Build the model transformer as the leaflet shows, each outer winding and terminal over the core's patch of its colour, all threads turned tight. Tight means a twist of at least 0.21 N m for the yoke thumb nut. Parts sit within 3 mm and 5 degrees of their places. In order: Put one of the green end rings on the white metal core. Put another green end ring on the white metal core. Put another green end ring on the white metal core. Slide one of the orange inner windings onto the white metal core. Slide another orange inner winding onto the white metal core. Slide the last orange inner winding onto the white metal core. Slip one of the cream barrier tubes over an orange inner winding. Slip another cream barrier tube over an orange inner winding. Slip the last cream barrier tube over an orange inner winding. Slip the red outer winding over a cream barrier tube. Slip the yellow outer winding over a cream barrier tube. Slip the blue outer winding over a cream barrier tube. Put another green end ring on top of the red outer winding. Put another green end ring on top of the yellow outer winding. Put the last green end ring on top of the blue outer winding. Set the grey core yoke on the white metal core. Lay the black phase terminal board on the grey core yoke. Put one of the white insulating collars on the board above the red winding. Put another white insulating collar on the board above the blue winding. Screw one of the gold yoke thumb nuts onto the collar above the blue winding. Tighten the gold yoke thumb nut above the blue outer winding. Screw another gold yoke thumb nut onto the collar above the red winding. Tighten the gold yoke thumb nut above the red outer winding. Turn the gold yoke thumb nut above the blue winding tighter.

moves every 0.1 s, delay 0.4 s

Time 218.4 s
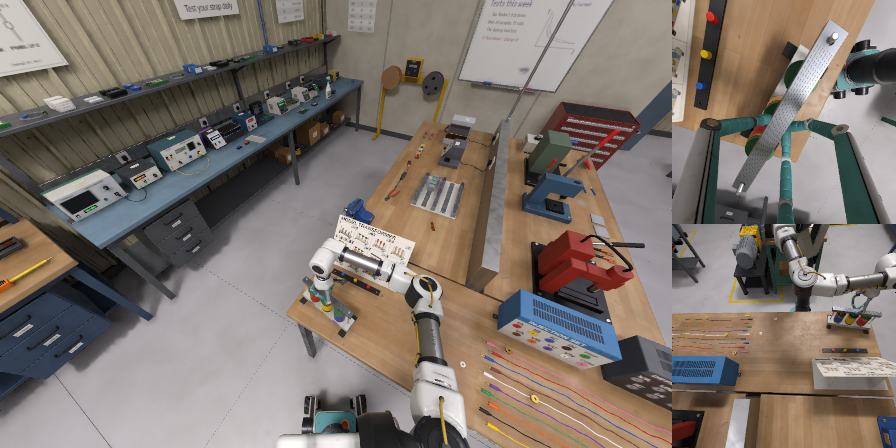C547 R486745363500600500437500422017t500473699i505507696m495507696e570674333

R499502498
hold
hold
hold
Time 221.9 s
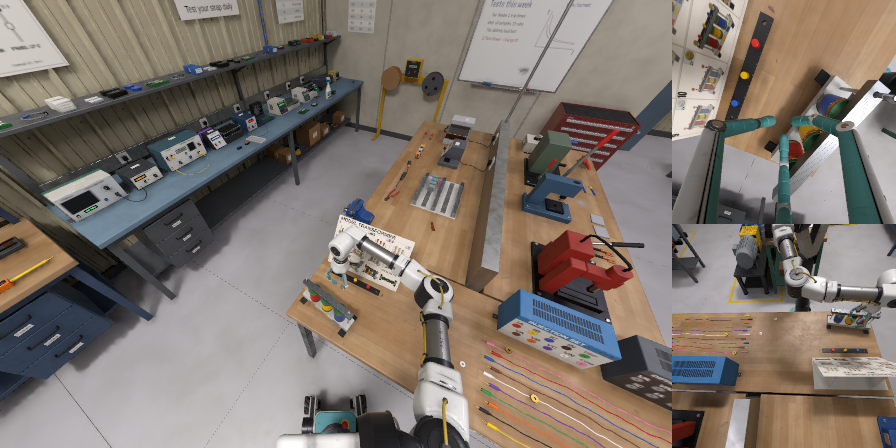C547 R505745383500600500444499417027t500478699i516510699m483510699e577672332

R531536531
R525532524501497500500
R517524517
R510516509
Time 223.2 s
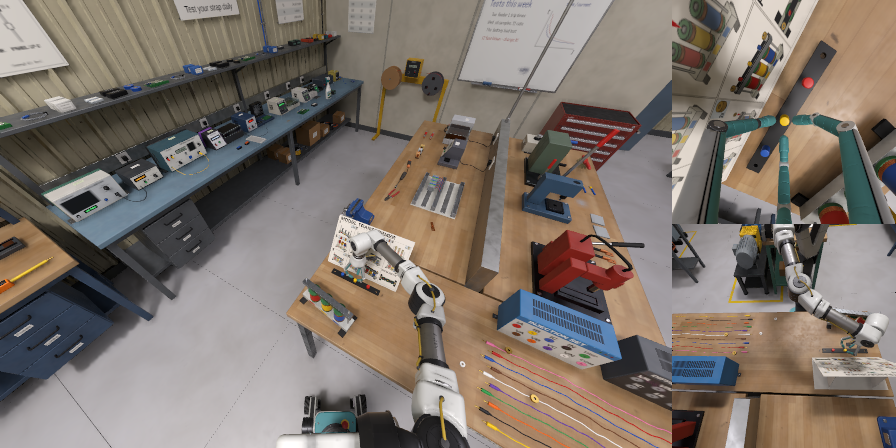C547 R525769405500600500451500413029t500479700i518511700m482510699e573682331

R499518498
R499518498
R499513499
R499508499
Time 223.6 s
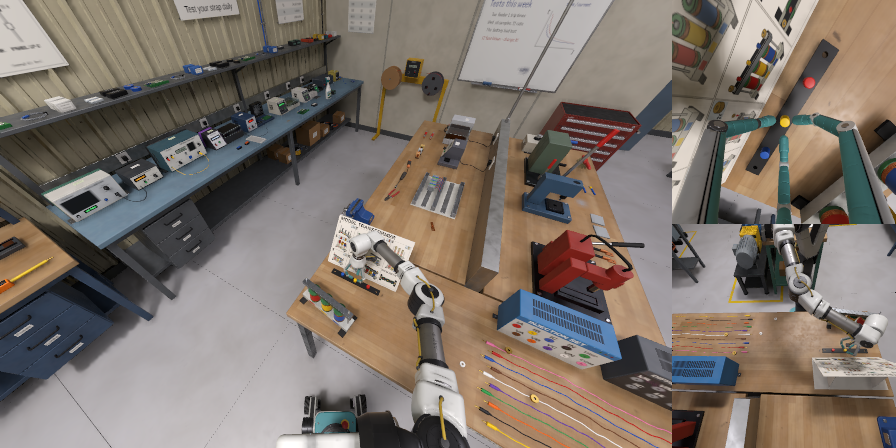C547 R525772405500600500451500413029t500479700i518511700m482510699e573682331

hold
hold
hold
Rt500505500i496498500m504498500
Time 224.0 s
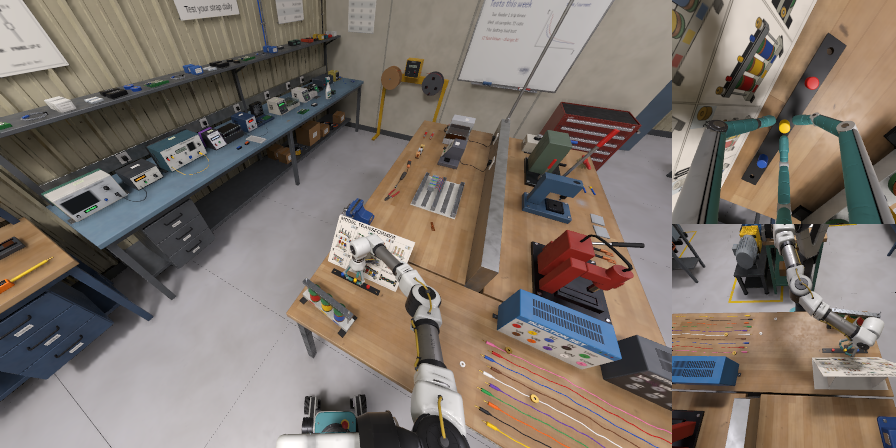C547 R525777405500600500451500413029t500479700i518511700m482510699e571685330

hold
Rt500505500i496497500m504498500
Rt500505500i496497500m504497500
Ri496498500m504497500
Rt500507498i491495497m509495497
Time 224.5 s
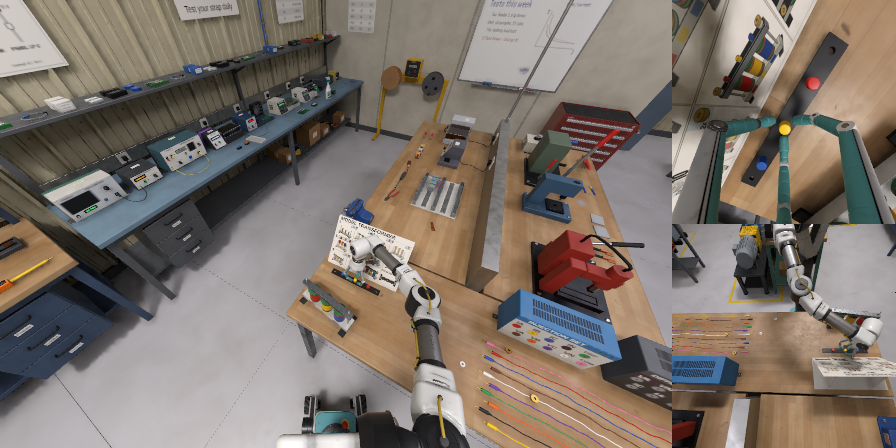C547 R525778405500600500451500413027t500480700i518510700m482510700e571686330

Rt500511496i486492494m514492494
Rt500509496i488493495m513493495
Ri489494495m512494495
Rt500506498i490495496m510494496
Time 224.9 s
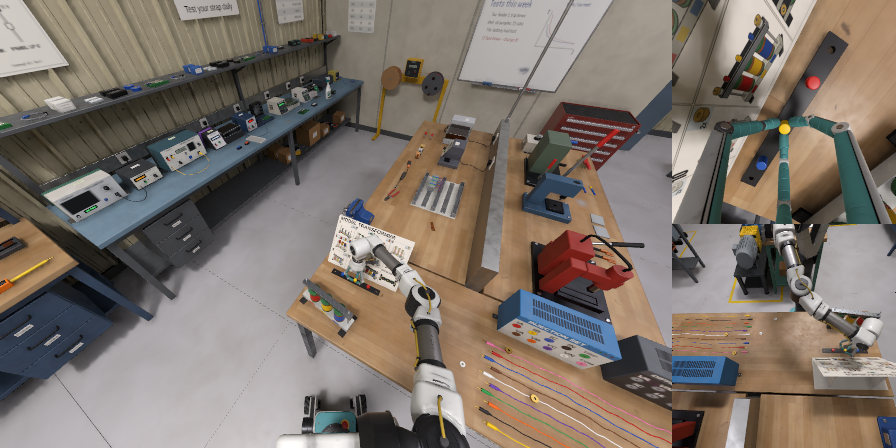C547 R525778405500600500451500413013t500488699i512506699m488507699e571686330

Rt500508497i488494495m512493495
Rt500510496i485492494m515492494
hold
Rt500511496m516491493
Ri484491493m517490493
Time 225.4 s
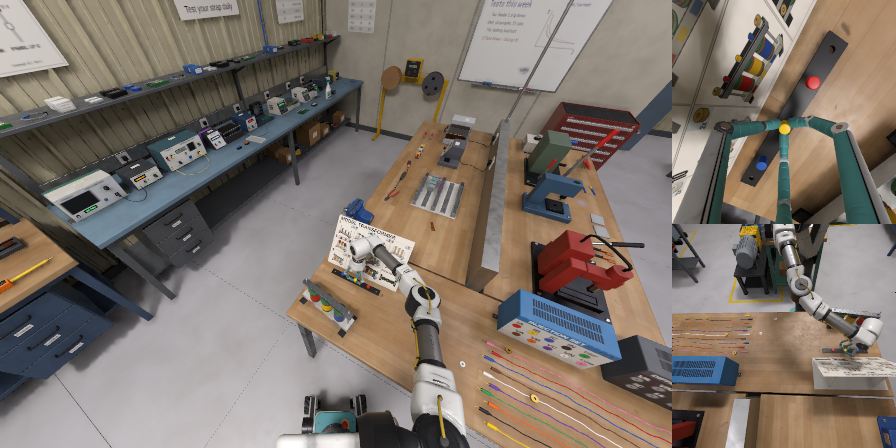C547 R525778405500600500451500413012t500488699i512506699m488507699e571686330

R499497499t500512496i483491493m518490492
R499495499
R498488498500499499500
R497478497500497499500
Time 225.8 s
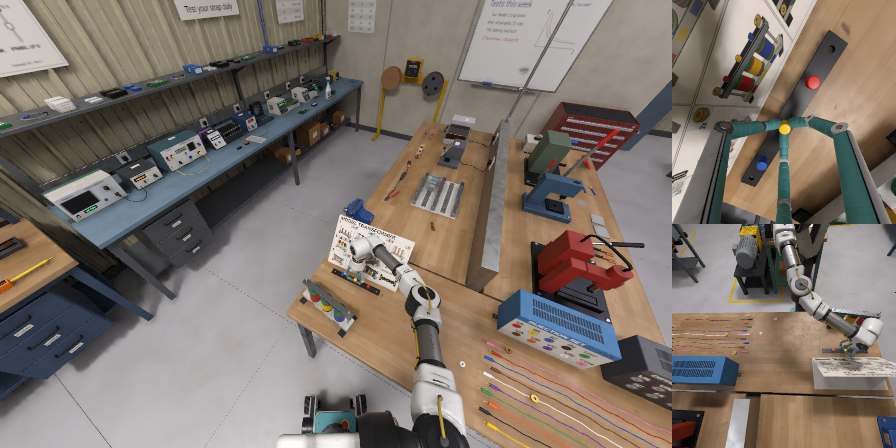C547 R525778405500600500451500413012t500489698i511506699m488507699e571686330

R496466495500492500500
R494455493500485500500
R491448490500478500500t500514495i480489491m520488491
R488444487500471500500t500516494i477488489m522487489
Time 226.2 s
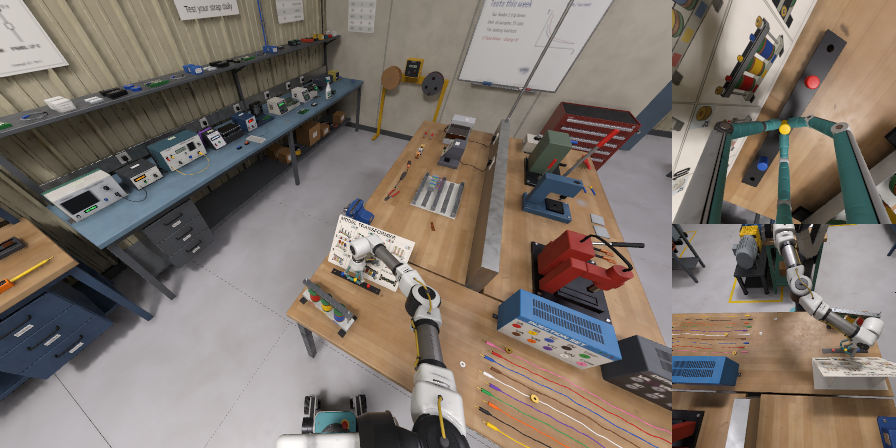C547 R525777404500600500451500413012t500489698i511506699m489507699e571685330

R485443485500467500500t500518493i475487488m525485488
R485443484500464500500
R484445484500463500500i474486488m526485487
R485448484499463499500t500518493
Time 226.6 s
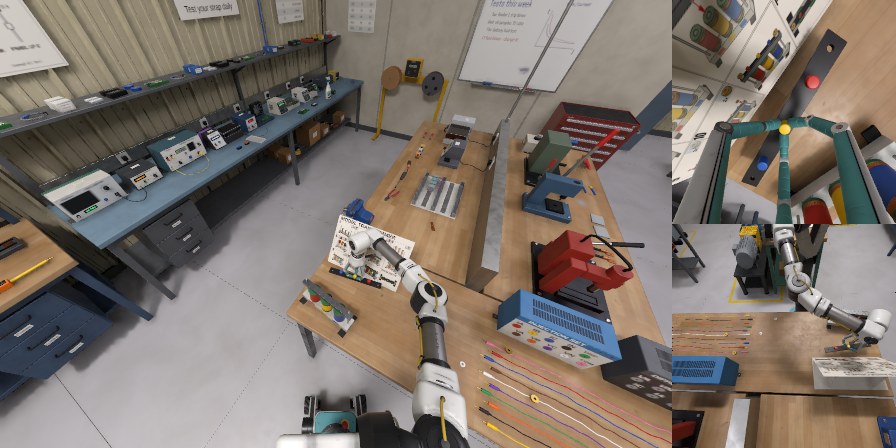C547 R523763403500600500466500406012t500489698i511506699m489507699e575680331

R484453483499463499500
R484461483499463500500
R484471483500463500500
R485479484500463500500
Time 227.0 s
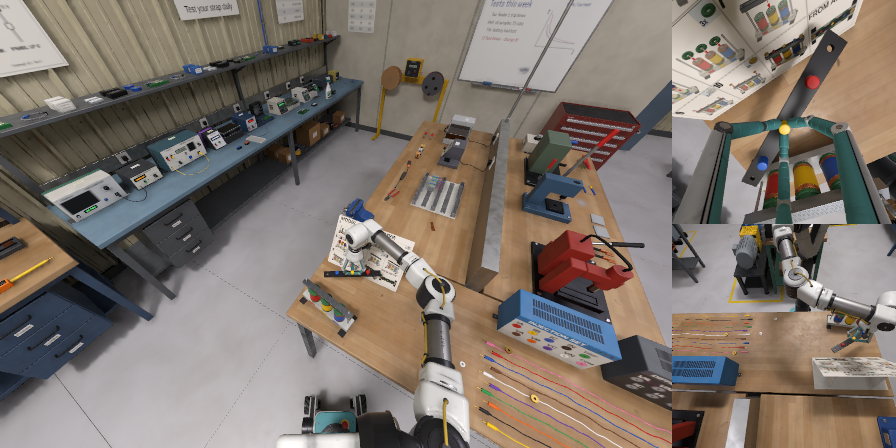C547 R519746398500600501504501400011t500489698i511506698m489506699e578672331

R485486484500463500500
R485490484499463500500
R484491484499463500500
R484492484500463500500
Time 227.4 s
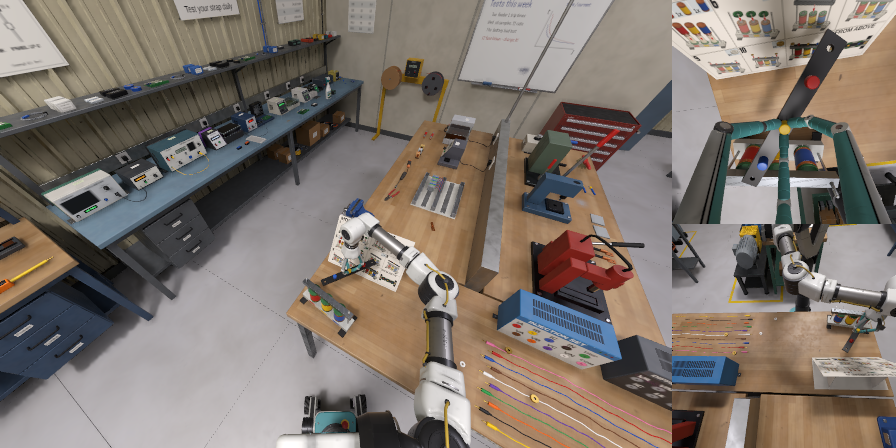C547 R514735394500600500543500410011t500489698i511506698m489506699e578665332

R484492484500463500500
R484492483500463500500
R484492483500463500500
R484492483500462500500
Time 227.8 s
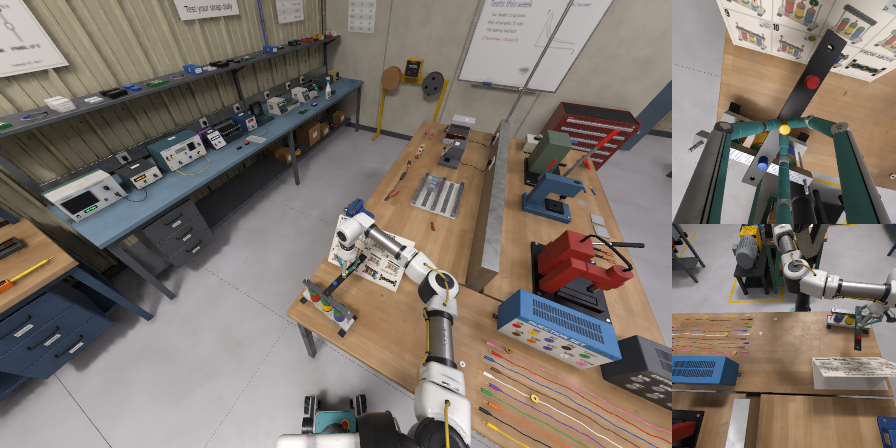C547 R509732388500600500578500438011t500489698i511506698m489506699e578664332

R484492484500462500500
R484493484500463500500m527484486
R484494484500463500500
R485495484500463500500
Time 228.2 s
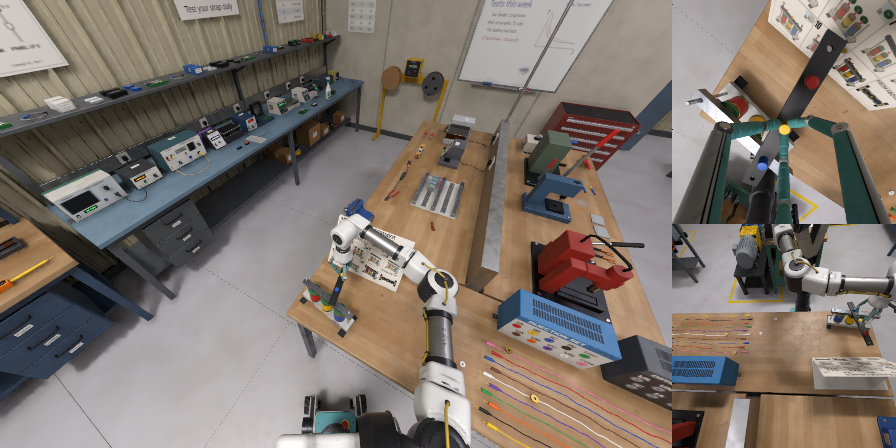C547 R504730384500600500597500474011t500489698i511506698m489506699e577663332

R485497484500463500500i473487487
R485498484500463500500
R484499484500463500500
R484499484500463500500
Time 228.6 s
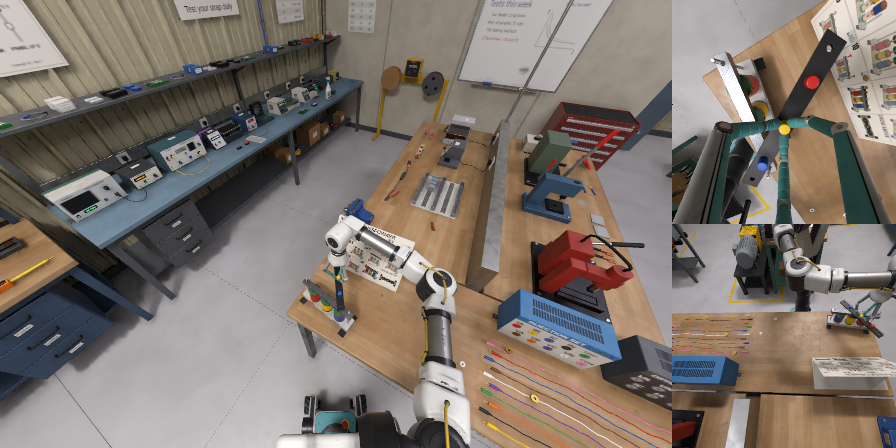C547 R500728380500600500600500509011t500489698i511506698m489506699e576662333

R485500485500465500500
R487502486500469500500
R489503488500476500500
R492504492500483500500
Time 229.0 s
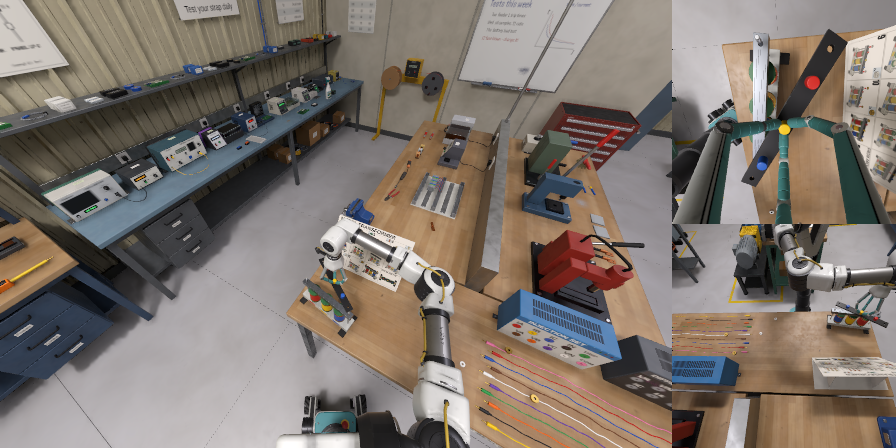C547 R496728375500600500588500548011t500489698i511506698m489506699e574662333

R495503495500490500500
hold
hold
hold
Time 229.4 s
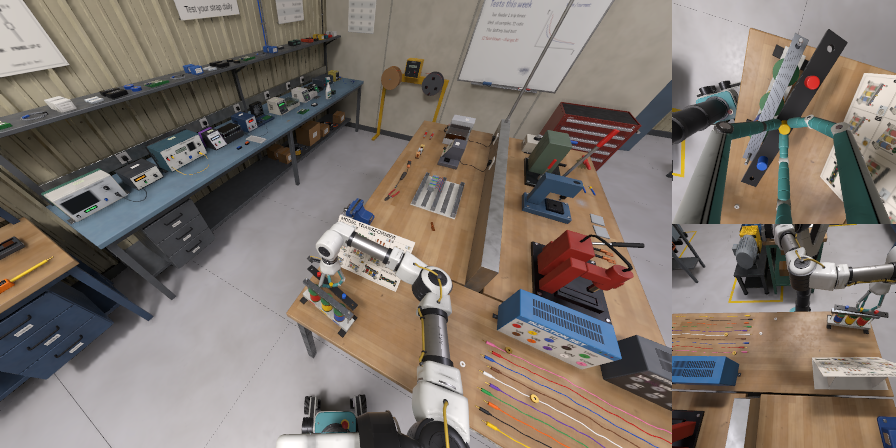C547 R492729371500600500568500573011t500489698i511506698m489506699e573662334

hold
R497500496
R495500494
R492501490
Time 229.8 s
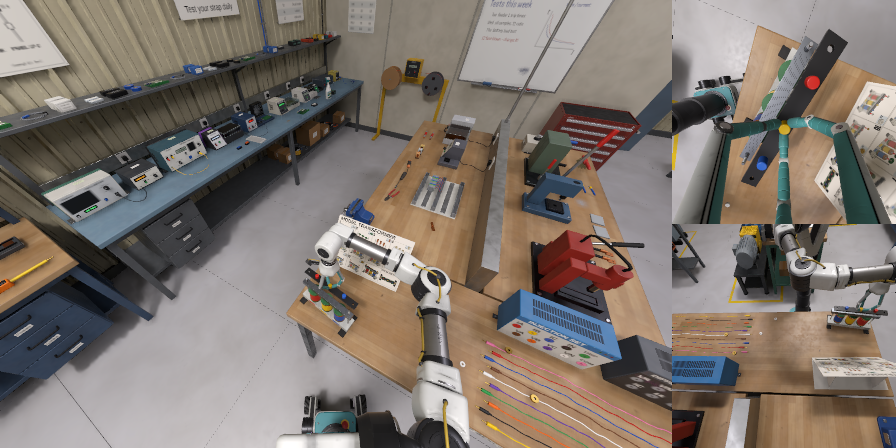C547 R492730371500600500563500578011t500489698i511506698m489506699e573663334

R490502487500501499500
R489504486
R490504488
R493504491
R496504495
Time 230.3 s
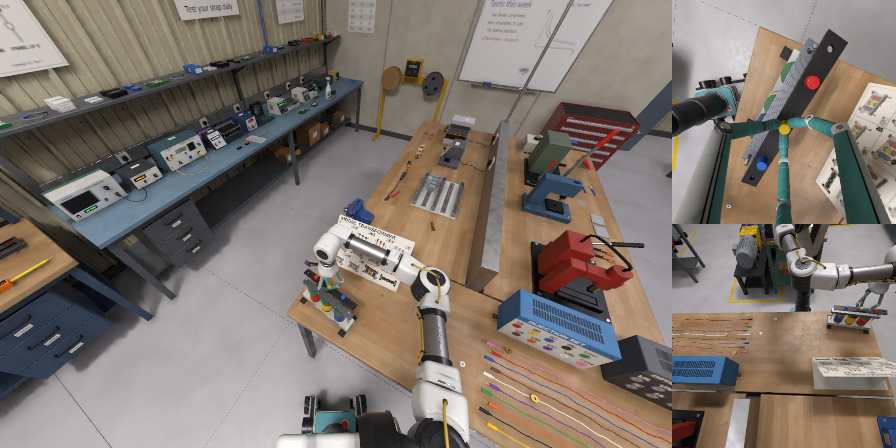C547 R490730369500600500563500577011t500489698i511506698m489506699e572663334

R498504497
R499505498
R499505498
R499506499
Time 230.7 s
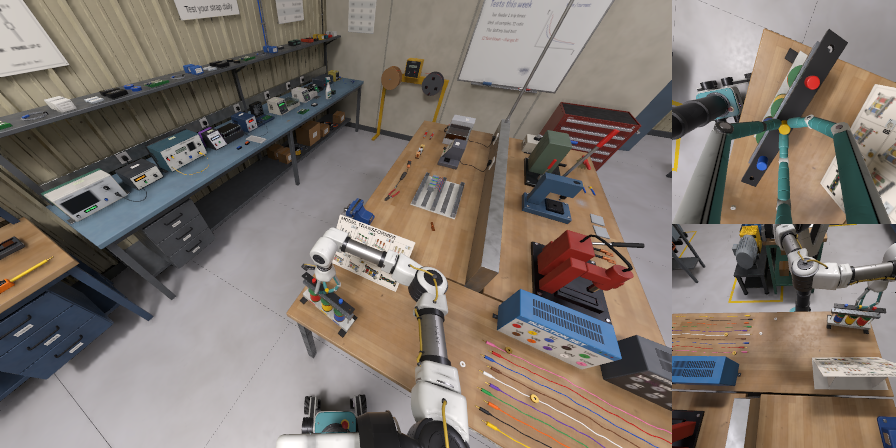C547 R488732366500600500564500577011t500489698i511506698m489506699e571664334

R499506499m528484486
R499506499
R499505499
hold
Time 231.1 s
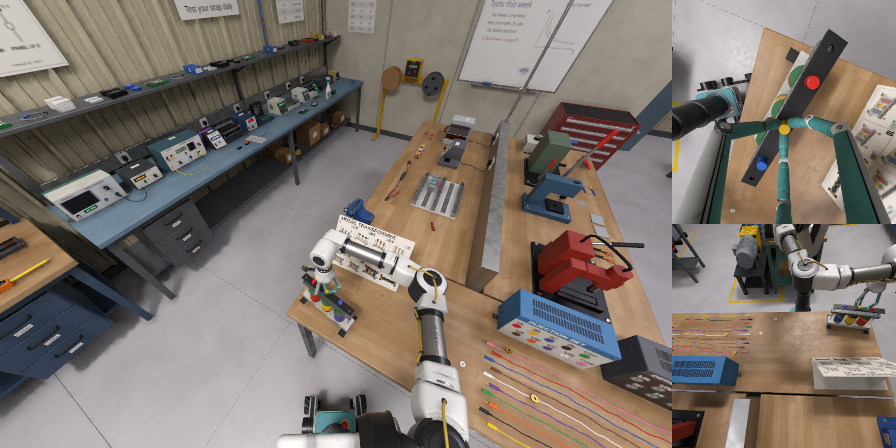C547 R488734365500600500564500577011t500489698i511506698m489506699e571665334

hold
hold
hold
hold
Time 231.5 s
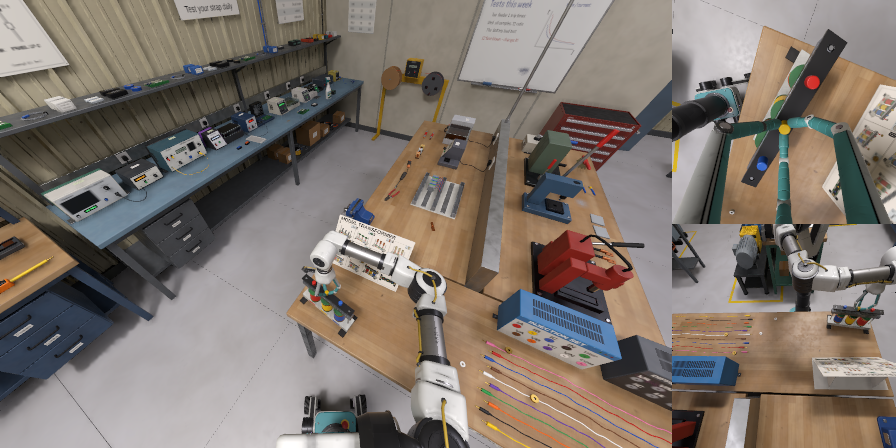C547 R488736366501600500564500577011t500489698i511506698m489506699e571666334

R499499498
R498501498
R498504498
R499505499
R499506499
R499506499
R499506499
